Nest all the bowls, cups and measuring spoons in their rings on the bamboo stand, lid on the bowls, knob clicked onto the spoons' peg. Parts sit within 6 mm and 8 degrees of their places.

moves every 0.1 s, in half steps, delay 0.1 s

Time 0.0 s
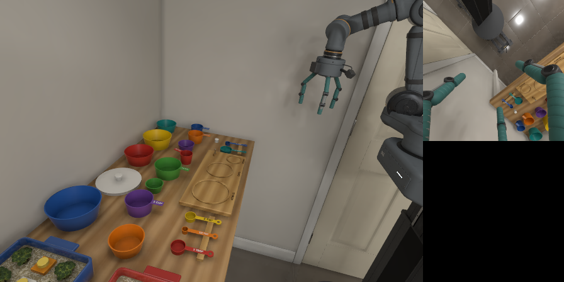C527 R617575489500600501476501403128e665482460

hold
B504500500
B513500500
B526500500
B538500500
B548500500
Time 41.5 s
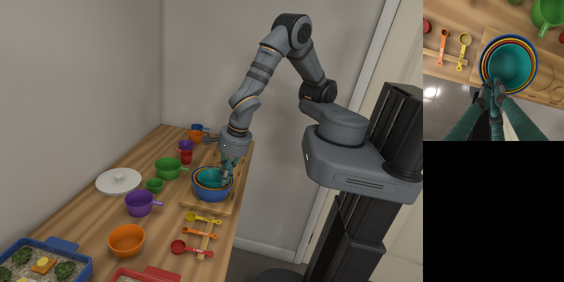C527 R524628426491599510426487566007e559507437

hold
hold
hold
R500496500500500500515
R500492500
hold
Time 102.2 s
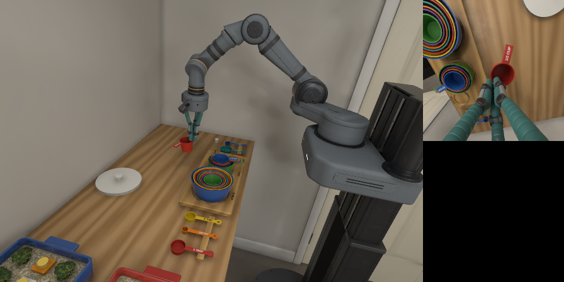C527 R494616484500600504409502459005e540507473

R527484491495410495500
R528488490495410495500
R531490492495410495500
R533492493495408495500
R533494493493408498500
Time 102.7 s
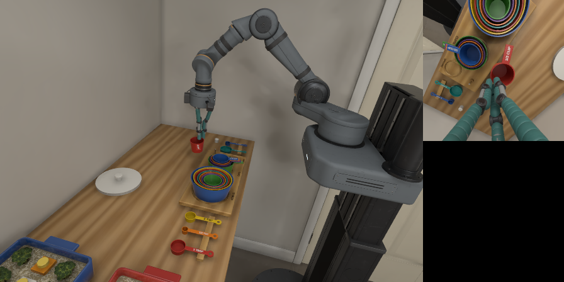C527 R502613482502600501471502404005e546502473

R535498491493410498500
R537498490493410498500
R539502490491410498500
R540504487492412500500
R541510489494420500500
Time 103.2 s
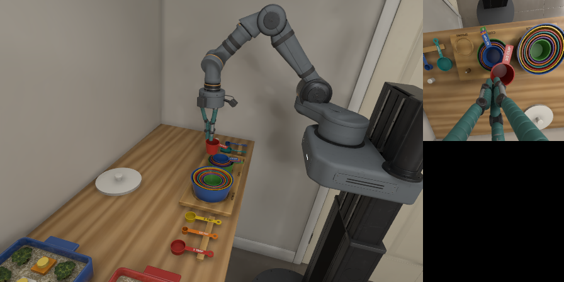C527 R512613479504600497553496415005e552499474

R535514491494432500500
R521518494494450500500
R512518497496468499500
hold
R502502499500496500500
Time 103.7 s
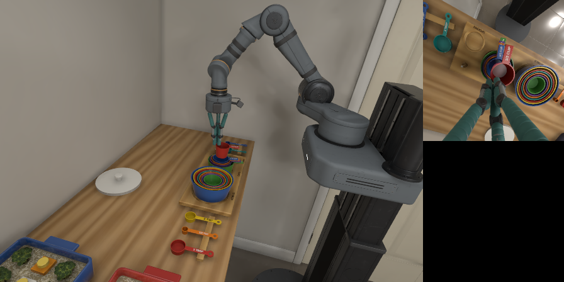C527 R518617478506600495582493444005e553500474

hold
hold
hold
R499520504e495516505
R500540506
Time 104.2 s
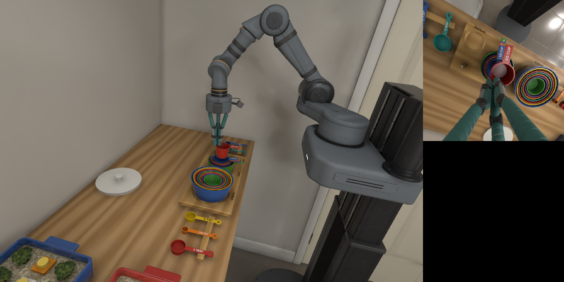C527 R518618478506600496582493444005e553501474

R501550504
R501546502
R500536500
R500522500
R500510500
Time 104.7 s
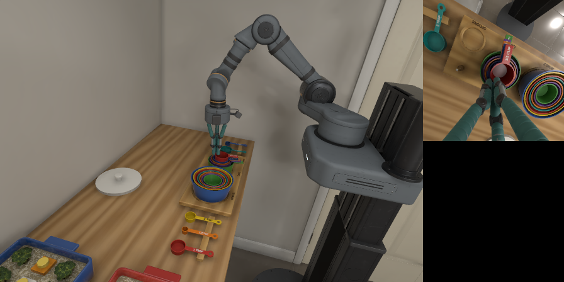C527 R518629478506600496582493444005e548507476

hold
hold
R500498500500500500516
R500496500
hold
hold
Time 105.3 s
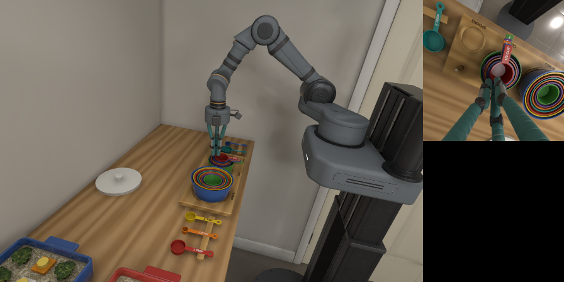C527 R518629478506600496582493444016e548507476

hold
hold
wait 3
R501484504
R504470514500504500540
R513466542502510501540
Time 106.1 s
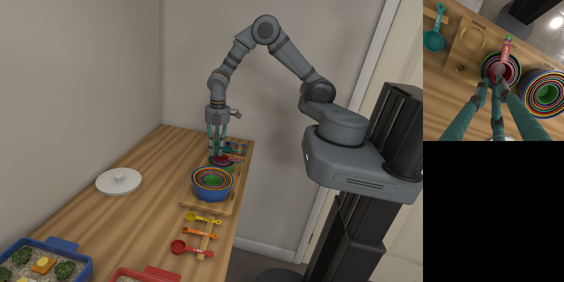C527 R518627479505600496582493444022e550505476

R525472572502518501540
R534480598502528501540
R538490614504534501540
R540500620504538501538
R539512616504540501500
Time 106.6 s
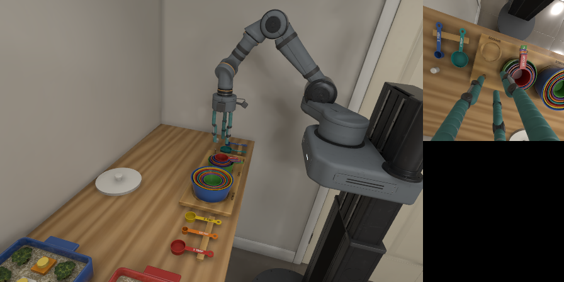C527 R526621503503600497567496426055e560503491

R533534603505538503500
R527556588505534503500
R518574561505528503500e500554548
R511580532504522501500
R504566514504514501500
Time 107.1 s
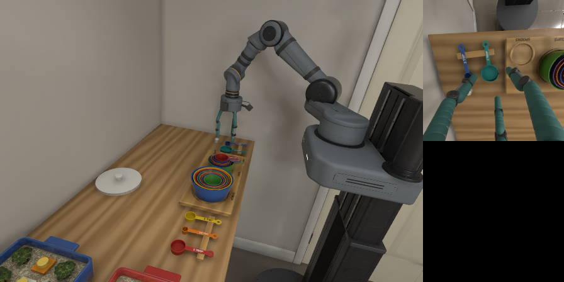C527 R534635526501600499540499408080e561515505

R499544502502508501500
R499520498
R500506500
R500500500
hold
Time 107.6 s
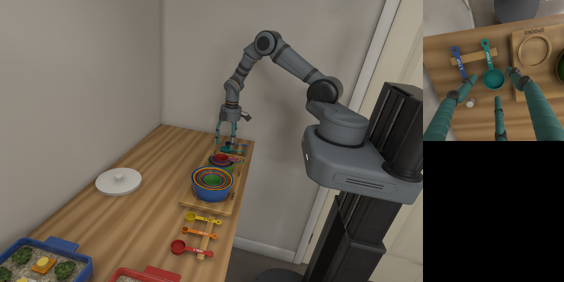C527 R535643527501600500535500406080e560520507

hold
hold
hold
R498512501
R496524501
R496524501
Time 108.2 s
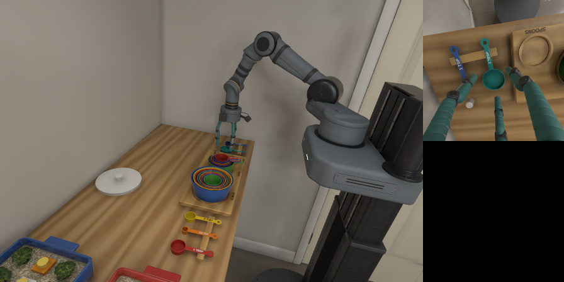C527 R534645527501600500535500406080e559522507

R498520501500500500476
R500512500
R500506500
hold
hold
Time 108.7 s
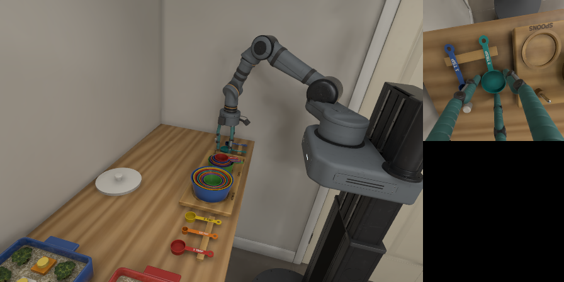C527 R534648527501600500535500406059e557524508

hold
hold
R500500500500500500496
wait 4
R500482500500504500500
R500462500500512500500
R501448498500534500500
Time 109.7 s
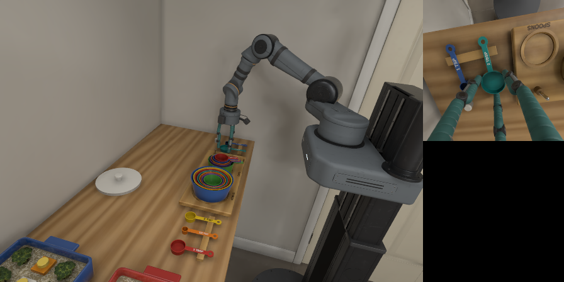C527 R534644527500600500531500405059e559521507

R501442498500560500500
R501442498500576500500
R501446496499582498500
R502452493499584498500
R502454493500586500500
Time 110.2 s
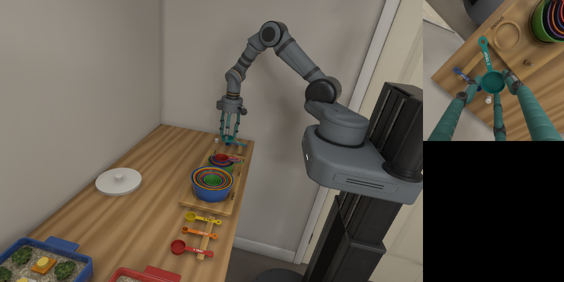C527 R534629526500600500464500407059e563509503

R503458489500586500500e518472483
R505460486499586498500e518478483
R508464481499586498500e516476481
R508470475500586500500
R510482468500586500500
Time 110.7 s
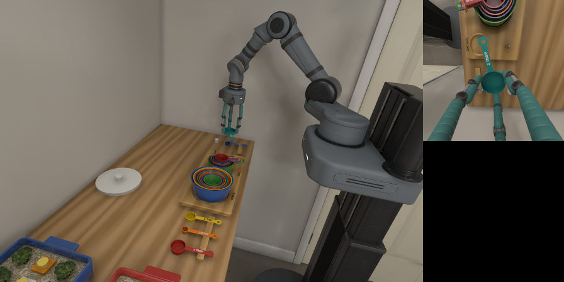C527 R536619522500600500407500463059e568501498

R513490463499586498500
R515500461499586498500
R515508461500586500500
R513516463500586500500
R513522463499586498500
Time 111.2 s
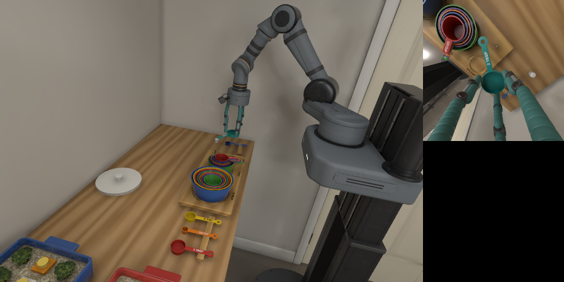C527 R539619511500600500409500542059e568497493

R514530465499586498500
R512538468502584499500
R510542477502576499500
R506542484500562500500
R504536493500546500500e484524508
